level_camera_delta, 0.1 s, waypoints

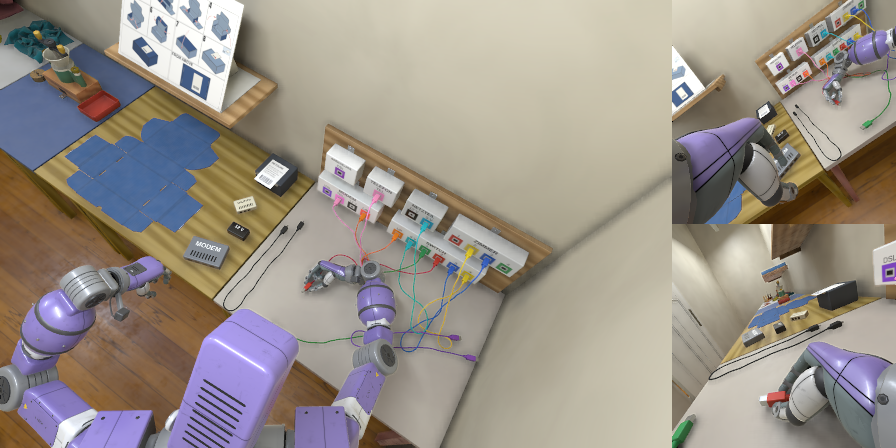R 38 1237 486, -69 57 -44, -54 0 84, 5, tips 15 31 124, 16 60 126, 6 44 74, -10 40 66. L -356 987 365, 1 100 0, -56 0 -83, 15, tips 15 -25 124, 15 -68 125, 6 -43 75, -10 -40 67. Base. Camera 1251, 9 86 50, 99 -10 0

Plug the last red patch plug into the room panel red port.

R500501500499500500495t500502500i500495499m500500500r500500500 L500501500500500500501t500501500i501500500m500500500r500499499 B499500500
